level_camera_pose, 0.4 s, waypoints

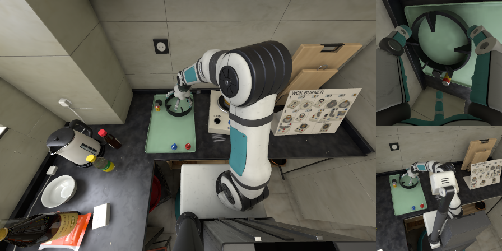R -53 618 606, -17 91 38, -82 8 -57, 155, tips 0 -86 147, 81 -26 146, 50 69 146, -50 69 147, -82 -26 147. Base. Camera 759, 0 85 53, 100 0 0
R487655401483591538418508443155t500500500i500500500m500500500r500500500l500500500 B500500500

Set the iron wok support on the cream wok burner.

R483668412494600504421498439155l501500500
